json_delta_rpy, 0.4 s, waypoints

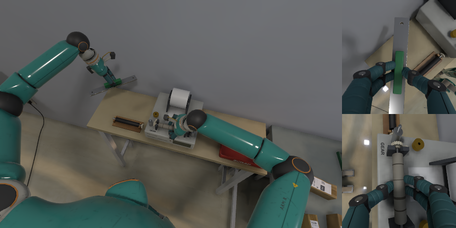R 491 -11 876, 25 41 -88, 96 1 28, 15, tips 0 -17 145, 12 16 146, -12 15 146. L 594 307 969, 21 -20 -96, -69 -72 0, 9, tips 0 13 145, 12 -14 147, -12 -14 146. Base. Camera 107 -89 1586, 54 12 -84, 27 -96 4

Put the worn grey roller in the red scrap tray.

{"right": {"position": {"x": 0.0, "y": 0.0, "z": 6.0}, "rotation": {"roll": 0.0, "pitch": -0.1, "yaw": 0.5}, "grip": 0.00, "thumb": {"thumb_x": 0.0, "thumb_y": 25.3, "thumb_z": -12.6}, "index": {"index_x": 0.0, "index_y": -19.0, "index_z": -8.0}, "middle": {"middle_x": 0.0, "middle_y": -20.4, "middle_z": -8.7}}, "left": {"position": {"x": -0.1, "y": -0.2, "z": 2.3}, "grip": 0.00, "thumb": {"thumb_x": 0.0, "thumb_y": -31.1, "thumb_z": -20.0}, "index": {"index_x": 0.0, "index_y": 28.3, "index_z": -14.9}, "middle": {"middle_x": 0.0, "middle_y": 27.9, "middle_z": -15.0}}, "base": {"forward": -0.3, "left": -0.1, "turn_left": 0.0}}
